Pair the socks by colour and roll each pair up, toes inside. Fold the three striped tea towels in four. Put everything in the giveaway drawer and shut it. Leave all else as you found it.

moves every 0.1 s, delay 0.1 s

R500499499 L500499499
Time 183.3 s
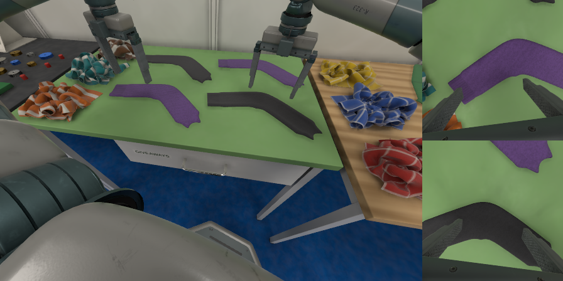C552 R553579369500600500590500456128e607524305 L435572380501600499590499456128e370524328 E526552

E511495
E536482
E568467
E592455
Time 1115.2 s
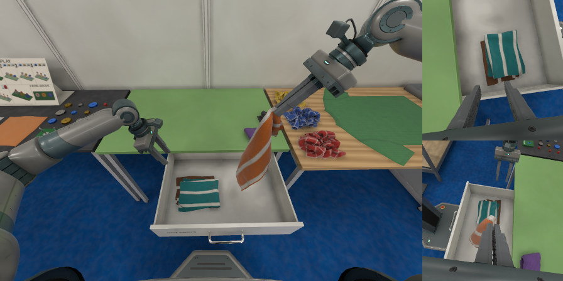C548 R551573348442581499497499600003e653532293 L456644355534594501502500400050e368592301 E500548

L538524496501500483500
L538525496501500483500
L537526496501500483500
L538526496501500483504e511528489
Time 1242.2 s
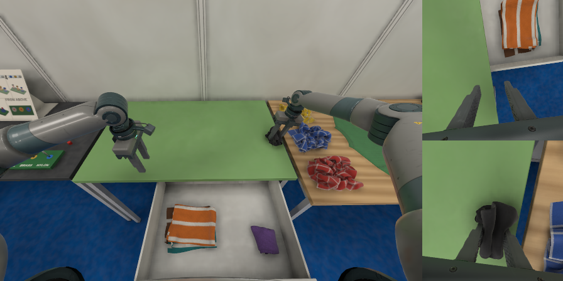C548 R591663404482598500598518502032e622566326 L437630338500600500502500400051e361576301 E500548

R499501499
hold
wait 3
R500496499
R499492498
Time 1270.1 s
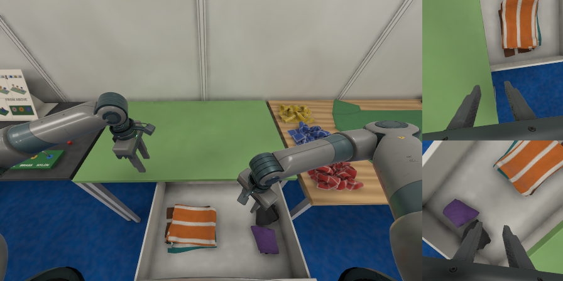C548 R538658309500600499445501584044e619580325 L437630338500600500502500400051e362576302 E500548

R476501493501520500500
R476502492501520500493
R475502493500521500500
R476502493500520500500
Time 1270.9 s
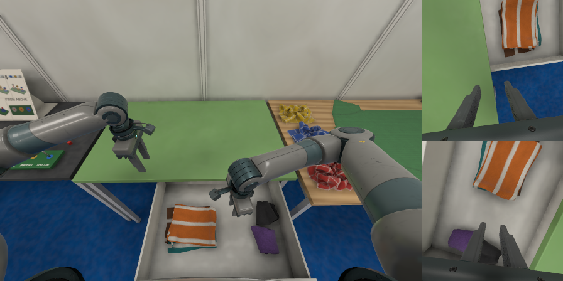C548 R525659306500600500481500598030e606589329 L437630338500600500502500400051e362576301 E500548

hold
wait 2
B499500500
B493500500
B482500500
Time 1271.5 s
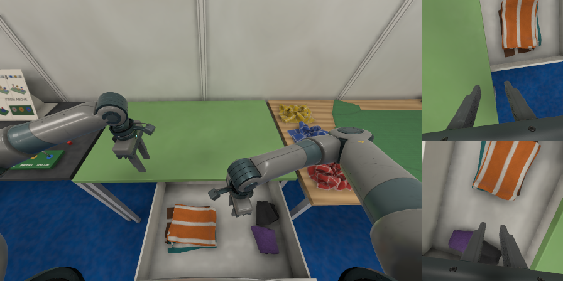C548 R525659305500600500481500598030e606589328 L437630338500600500502500400051e362576300 E500548

B469500500
B457500500
B447500500
B440500501
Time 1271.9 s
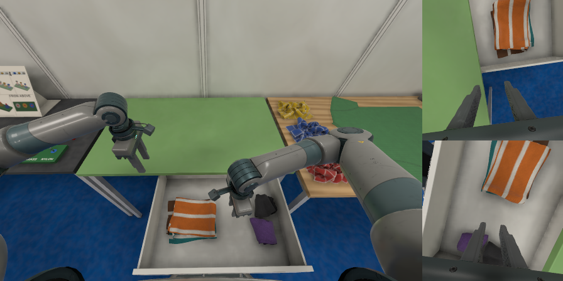C548 R525659304500600499481501598030e606589327 L437630337500600499502499400051e361576300 E500548

B437500501
B436500500
B438500500
B443500500
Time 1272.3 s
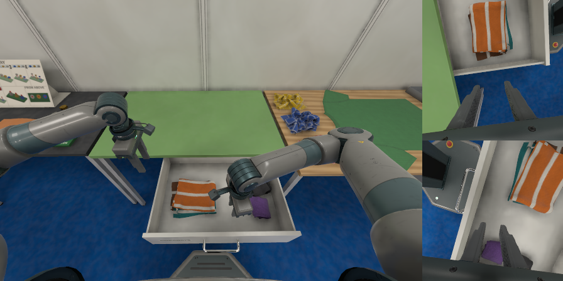C548 R525659306500600500481500598030e606589326 L437630338500600500502500400051e362576298 E500548

B450500500
B460500500
B471500501
B484500500
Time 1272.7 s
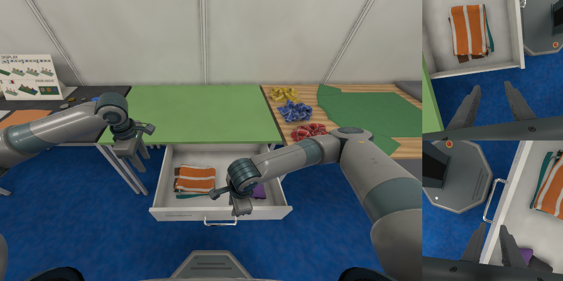C548 R525659307500600500481500598030e606589329 L437630339500600500502500400051e362576302 E500548

hold
hold
hold
hold
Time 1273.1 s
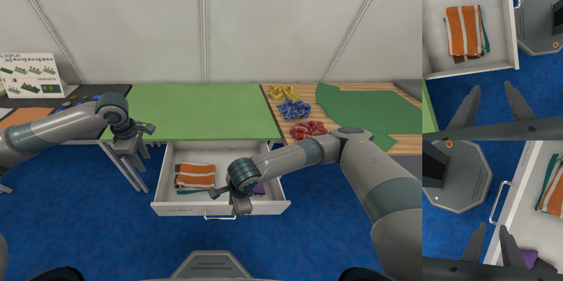C548 R525659306500600500481501598030e606589329 L437631339500600500502500400051e362576301 E500548

hold
hold
hold
hold
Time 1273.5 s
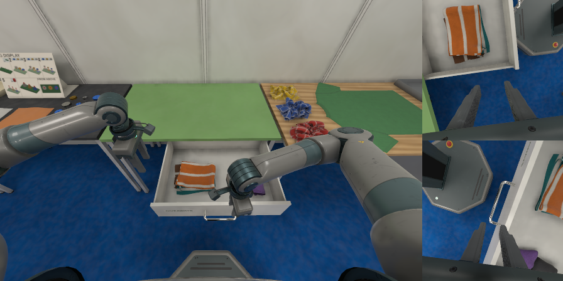C548 R525659306500600500481500598030e606589329 L437630338500600500502500400051e362576302 E500548

R493508497502502500500
R485516494503505501500
R479523492504507501500
R477525493505508501497
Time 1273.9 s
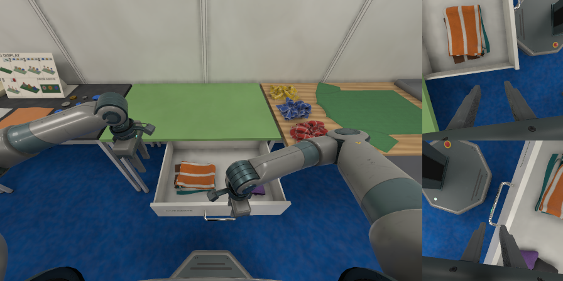C548 R522662305500600502484498599030e602593329 L437630338500600500502500400051e362576301 E500548

R479526494505508501500
R482526495505507501500
R487525496505507501500
R491525497505507501500
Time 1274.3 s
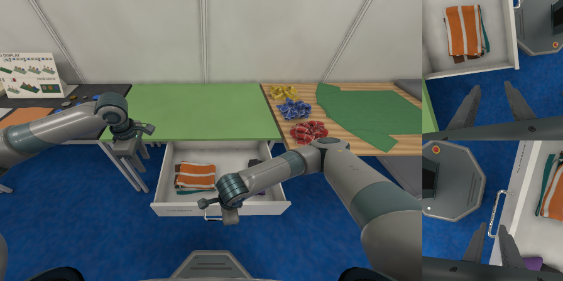C548 R516670303500600507492493599027e595602327 L437630338500600500502500400051e362576302 E500548

R495525498
R498524499503503500500
R500524500
R501523500
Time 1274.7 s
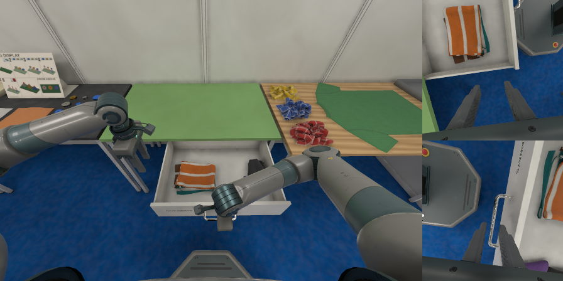C548 R514677303500599510497490599027e593607325 L437630338500600500502500400051e362576302 E500548

R501523501
R501523501
R501523502
R501522502501500501500
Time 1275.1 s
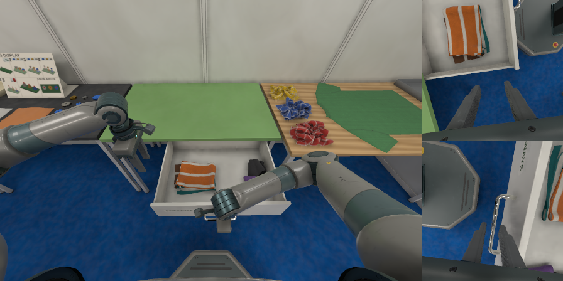C548 R514686303500599511498489599027e594611321 L437630338500600500502500400051e362576302 E500548

R501522503
R500520504e500505496
R500515503501500500500e499502499
hold
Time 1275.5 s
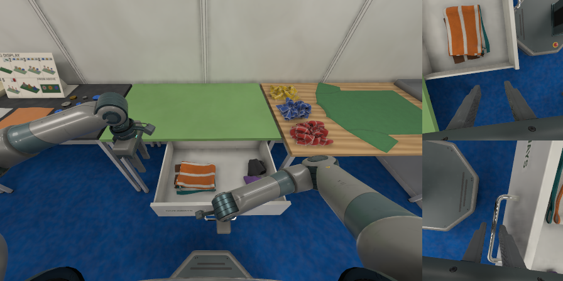C548 R514692304500599512498488599027e594613320 L437630338500600500502500400051e362576302 E500548

hold
R501500499
hold
hold
hold
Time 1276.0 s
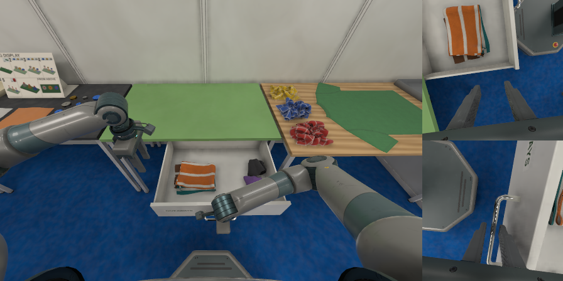C548 R514694305500599512498488599027e594613320 L437630338500600500502500400051e362576302 E500548

R500499499500500500494
R500498498500500500487
hold
hold
hold
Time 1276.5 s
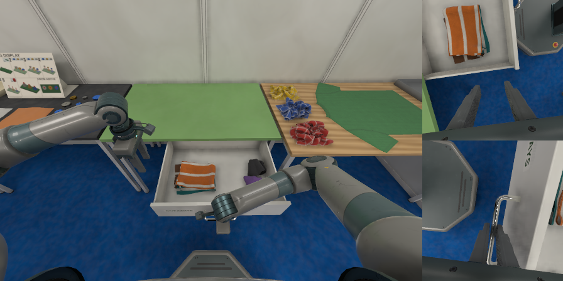C548 R513694305500599512498488599014e594613320 L437630338500600500502500400051e362576302 E500548

R501499499500500500495
hold
R501499497500500500497
hold
R501499498
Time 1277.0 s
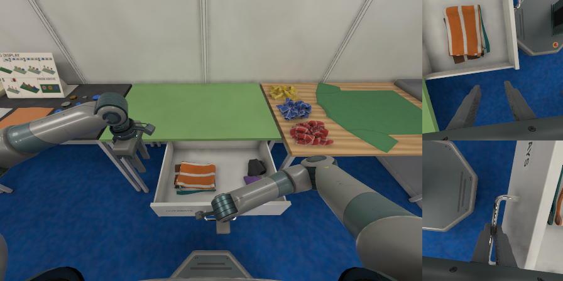C548 R513694305500599513497487599010e594613320 L437630338500600500502500400051e362576301 E500548

R501499499
R501499500
R501499502
R501499505
R501499508
R501499512
R501499516
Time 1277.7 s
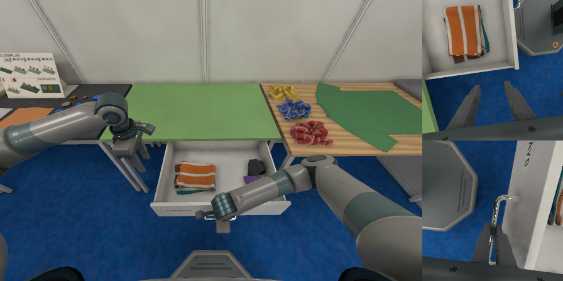C548 R513694306500599511497489599010e594613321 L437630338500600500502500400051e362576302 E500548

R500499522
R500499527503501501500
R500499531
R500499533504501500500
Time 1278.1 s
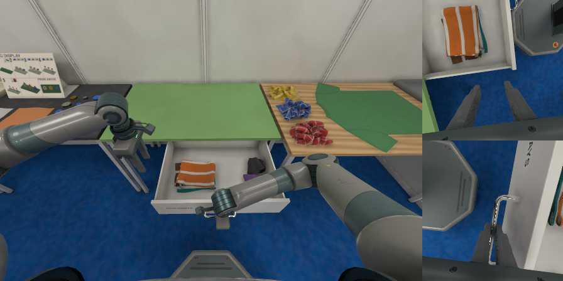C548 R513694309500599511497489599010e594611322 L437630339500600500502500400051e362576302 E500548

R500499536
R500499537504501500500
R500499538
R500499538
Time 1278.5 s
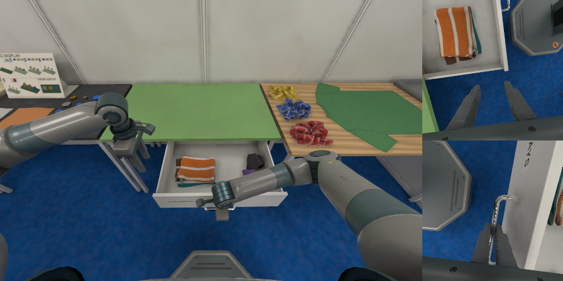C548 R513694319500599513497487599010e595608324 L437630339500600500502500400051e362576302 E500548

R501499538504501500500
R501499538
R500499538504501500500e498489508
R500499539504501500500e498489508
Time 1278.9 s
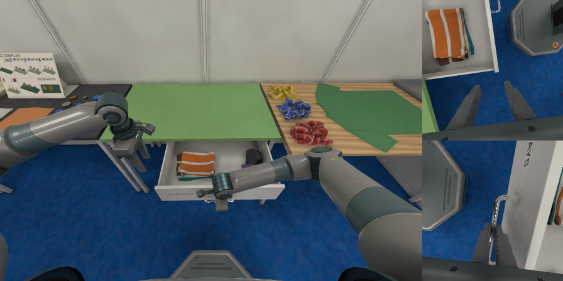C548 R513694328500599514497486599010e595605325 L437630339500600500502500400051e362576302 E500548

R500499540505501500500e497489508
R500499540
R501499540504501500500
R501499541504501500500
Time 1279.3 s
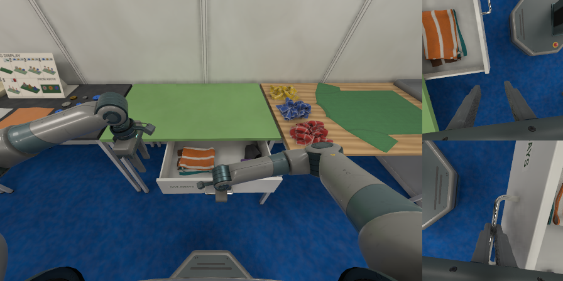C548 R513694338500599516497484599010e594602328 L437630339500600500502500400051e362576302 E500548

R501499541505501500500
R501499542
R501499541504501500500
R501499542504501500500
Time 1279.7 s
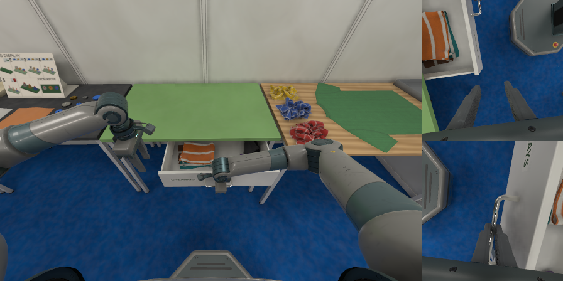C548 R513694348500598518497482598010e593600329 L437630339500600500502500400051e362576302 E500548

R501499541504501500500
R501499541505501500500
R501499540
R501499539505501500500e491493506
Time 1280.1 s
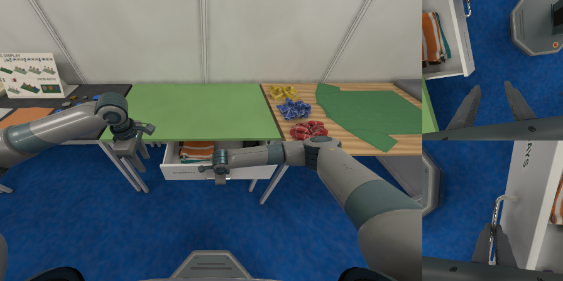C548 R512694359499598520497480598010e591599330 L437630339500600500502500400051e362576302 E500548

R501499538
R501499538504501500500
R501499538
R501499538504501500500
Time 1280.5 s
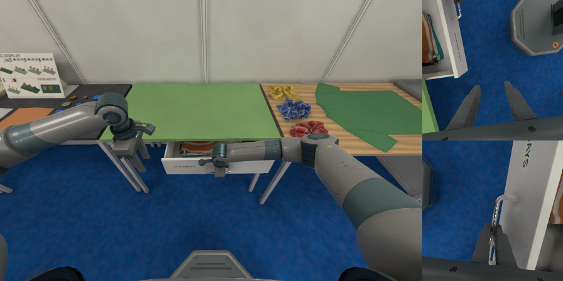C548 R512694369499597523497477597010e588597332 L437630339500600500502500400051e362576302 E500548

R501499538
R501499537
R501499536503501500500
R501499535503501500500
